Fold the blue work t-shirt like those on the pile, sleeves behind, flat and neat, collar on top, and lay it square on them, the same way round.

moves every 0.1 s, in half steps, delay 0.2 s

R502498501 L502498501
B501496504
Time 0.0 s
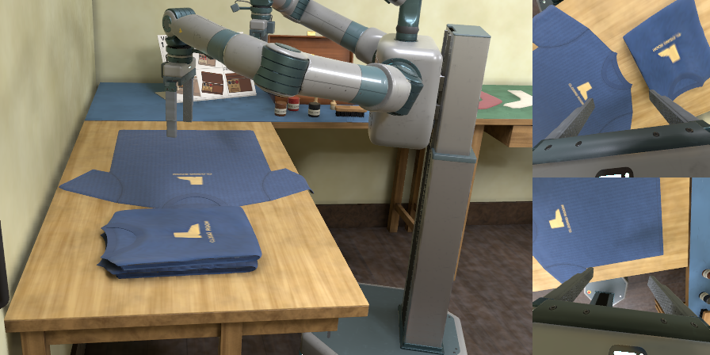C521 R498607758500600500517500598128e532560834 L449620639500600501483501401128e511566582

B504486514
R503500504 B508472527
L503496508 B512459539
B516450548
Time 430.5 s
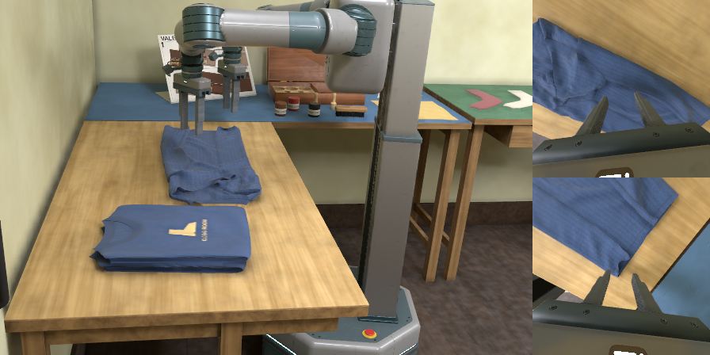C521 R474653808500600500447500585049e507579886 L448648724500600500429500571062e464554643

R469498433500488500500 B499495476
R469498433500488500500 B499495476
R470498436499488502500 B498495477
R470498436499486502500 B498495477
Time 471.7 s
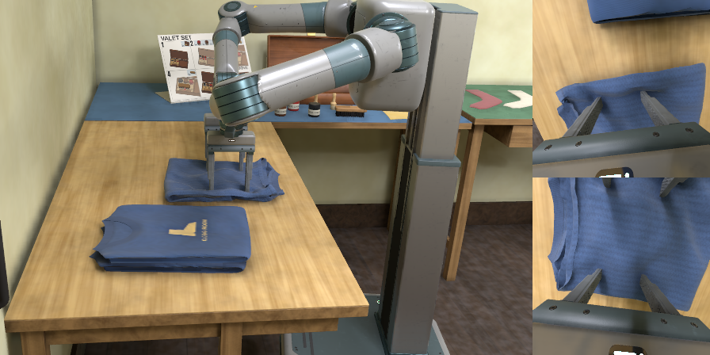C521 R476672703501600500401501487089e478567779 L481672659500600500401500487090e489582578

hold
hold
R502500501500500500500
hold
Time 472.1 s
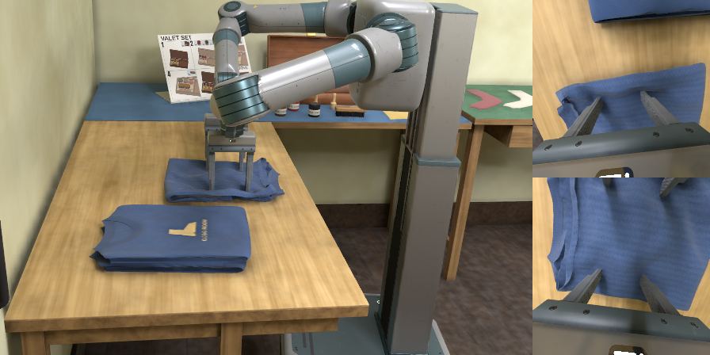C521 R476672703500600500401500486089e478567779 L482672659500600500401500486090e490582577

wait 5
R499502502 L500500500 B499500500
R497502501 L498500499 B498500501
R495500502 L496500500 B497500501
R493500501 L494500499 B497499501
R491500500 L491500500 B496499501
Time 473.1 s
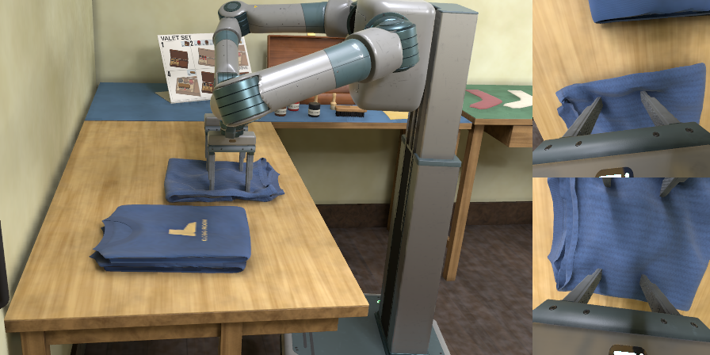C521 R476672703500600500401500486089e479567779 L482672658500600500401500486090e490582577

R488502501 L488500501 B495499502
R486502502 L486500502 B493499502
R484500501500502500500 L484500501500502500500 B493498502
R481500502 L481500502 B492498502
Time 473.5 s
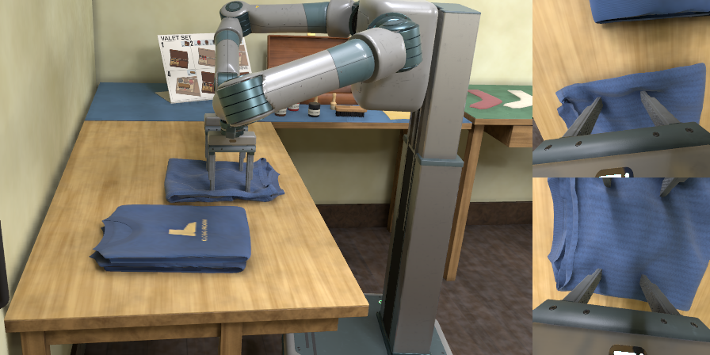C521 R476672703500600500401500486089e480567779 L482672658500600500401500486090e492582577

R479502501 L477500502 B491499503
R479502503 L474500503 B490499503
R477500502500502500500e498496495 L473500501500502500500 B490498503
R475500502 L471500502 B489498503
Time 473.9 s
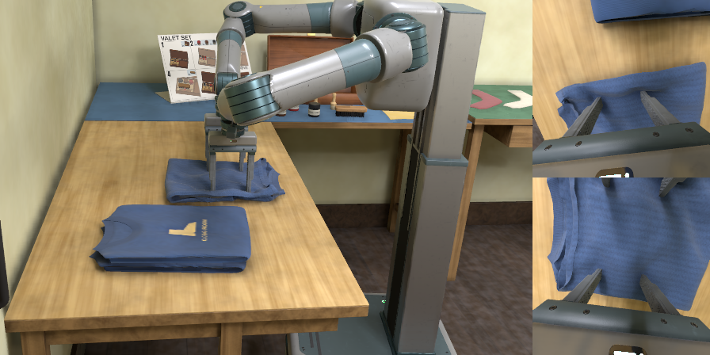C521 R476672703500600500401500486089e483567778 L482672658500600500401500486090e496581578

R472500503500502500500 L468500503 B489498504
R470500504500502500500 L468500503500502500500 B488497504
R468500503500502500500 L465500504 B487497504
R467502505 L463500505499504502500 B486498504
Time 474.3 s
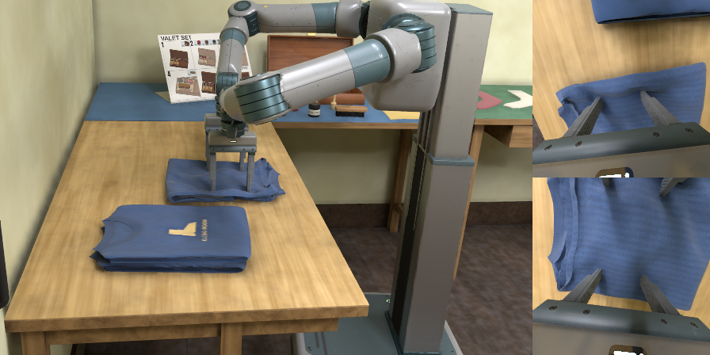C521 R476672703500600500401500486089e487566778 L483672658500600500401500486090e501581579

R467500505500502500500 L461500504 B486498504
R465502504 L459500503 B486497504
R463500503500504500500 L459500503500502500500e488494521 B485497505
R461502504 L456500504 B484497505
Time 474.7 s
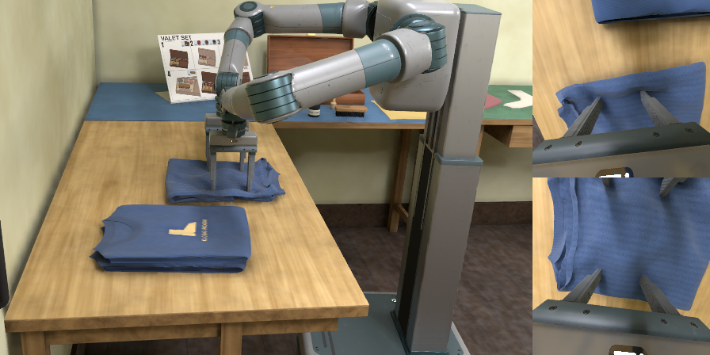C521 R476672703500600500401500486089e491566777 L483672658500600500401500486090e507581581

R461500504 L456500504500504500500 B484497505
R461500504500502500500 L457500502 B484497505
R458502505 L454500503 B484497505
R458502505500504500500 L453500502500502500500 B484497505
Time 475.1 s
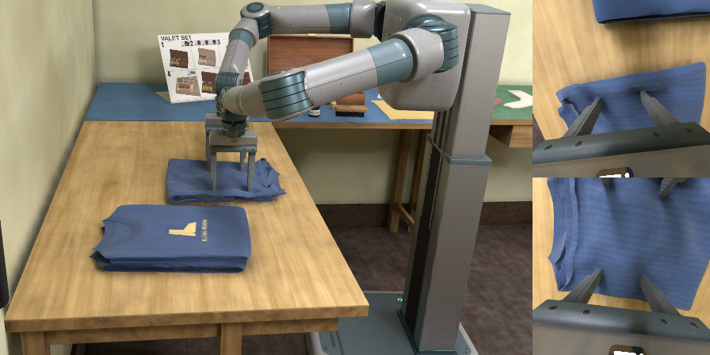C521 R476672703500600500401500486089e497566776 L483672658500600500401500486090e514579583

R458502505 L452500504500504500500 B483497505
R456500504 L452500504 B483497505
R456500504500502500500e497506483 L452500504 B483497505
R456502504500504500500e497506483 L452500504500502500500e485500533 B483497505
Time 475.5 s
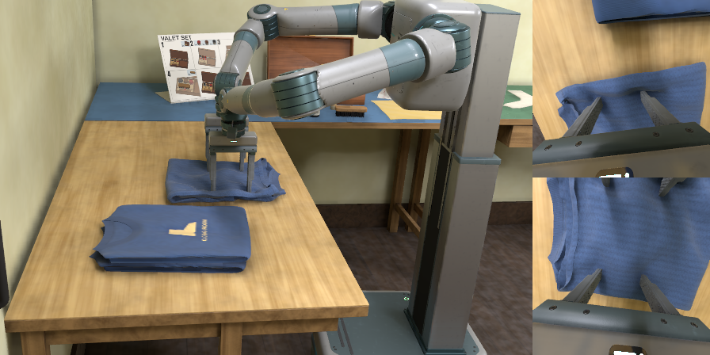C521 R476672703500600500401500486089e502567775 L483672658500600500401500486090e521579586

R456502504 L450500503498504499500 B483497505
R456500504 L452500504 B484497505
R456502504499504502500 L452502504499504502500 B484497505
R456502504 L453500502 B483497505
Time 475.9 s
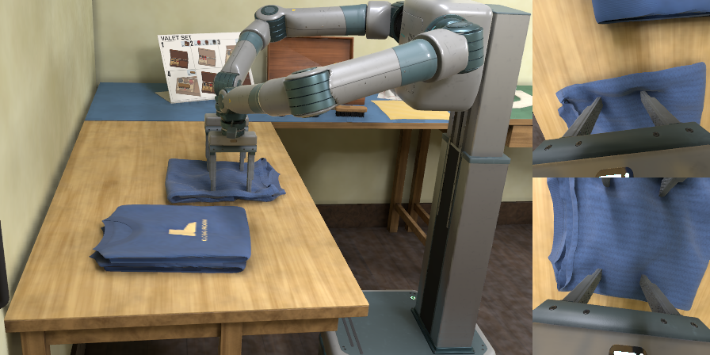C521 R476672703500600500401500486089e508568772 L483672658501600500401501486090e528579591

R457500502 L453500502 B483497505
R459500503500502500500 L453500502500502500500 B484497505
R459502503500502500500 L454502503500504500500 B485497505
R459502503500504500500 L454500503 B485497505
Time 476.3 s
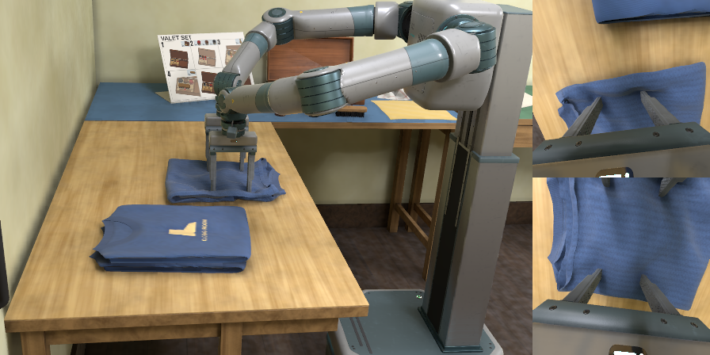C521 R476672703500600500401500486089e514569770 L483672658500600500401500486090e535579596

R461500504 L456500504 B485497505
R461500504 L457500502499502502500 B485497504
R463500503499502502500 L459500503 B486497504
R463502503e499510473 L460500501499502502500 B487497504
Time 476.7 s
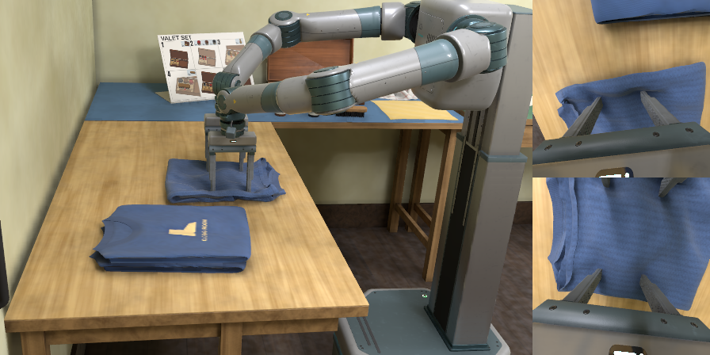C521 R476672703500600500401500486089e520571768 L482672658500600500401500486090e541580601

R465502504500502500500 L462502502 B488498504
R465500504500502500500 L463502503500502500500 B488498504
R468500503 L466500502500502500500e487500542 B488498503
R471500502499502502500 L468500503 B489498503
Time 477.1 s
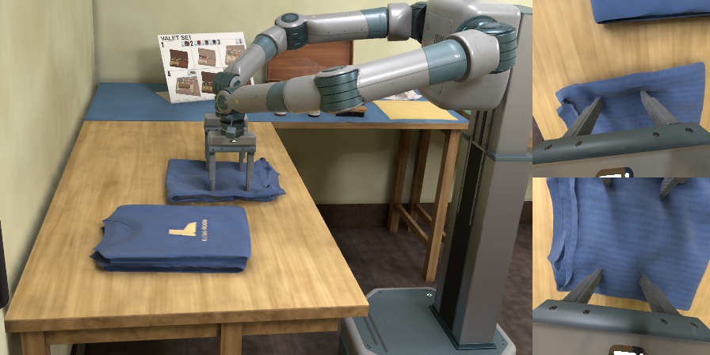C521 R475672703500600500401500485089e524572765 L482672658500600500401500485090e546581607

R474500503 L471500502499502502500 B490498503
R475502502500504500500 L472502503 B491498503
R477502502 L475502502499502502500 B492498503
R479502501 L477500502 B492499503
